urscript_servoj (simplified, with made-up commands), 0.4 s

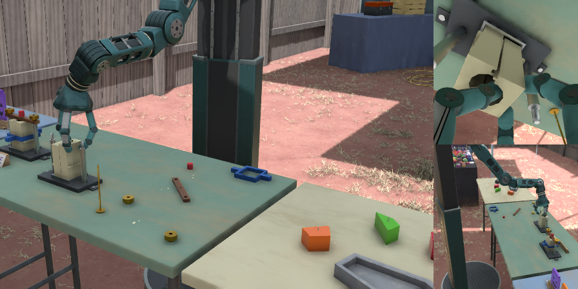R joints 18 32 54 -37 -78 -83, 551 -206 106, 19 1 -98, 26 96 6, 24, tips 0 -11 152, 21 12 152, -22 13 152. Torso joints 826. Base. Camera 1643 559 555, -90 -30 -32, -33 95 2
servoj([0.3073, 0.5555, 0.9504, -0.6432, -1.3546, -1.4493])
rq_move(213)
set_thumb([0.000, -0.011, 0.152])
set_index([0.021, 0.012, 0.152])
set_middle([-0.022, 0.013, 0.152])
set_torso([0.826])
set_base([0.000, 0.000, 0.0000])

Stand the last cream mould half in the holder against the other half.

servoj([0.3070, 0.5570, 0.9294, -0.6453, -1.3436, -1.4403])
rq_move(212)
set_thumb([0.000, -0.014, 0.154])
set_index([0.020, 0.012, 0.152])
set_middle([-0.021, 0.012, 0.152])
set_base([0.000, 0.000, -0.0003])
